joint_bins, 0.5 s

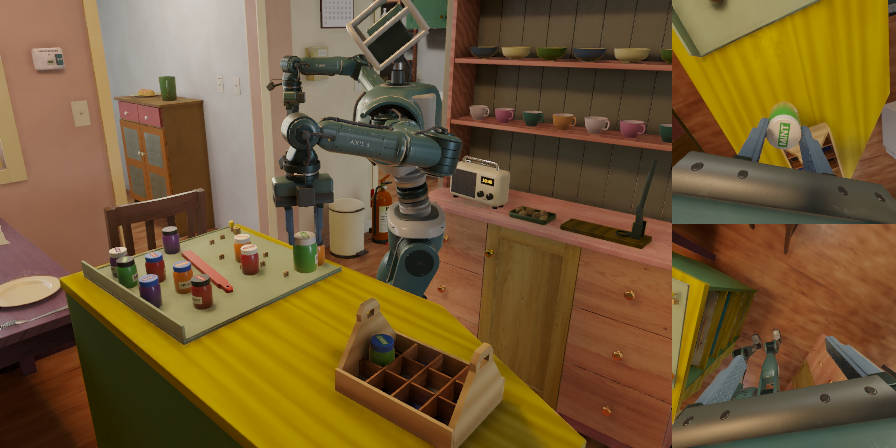R joints 139 62 -123 110 -67 93 -138, 399 -310 301, 0 0 -100, 0 -100 0, 110. L joints 87 112 -74 90 92 -103 -94, 214 651 242, 0 -1 -100, -95 -31 0, 42. Torso joints 476. Base. Camera 54 1612 624, 9 -93 -34, -100 -10 -1

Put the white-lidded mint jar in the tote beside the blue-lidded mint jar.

129 127 129 127 129 129 128 255 103 130 149 48 119 127 48 74 126 128 128 128
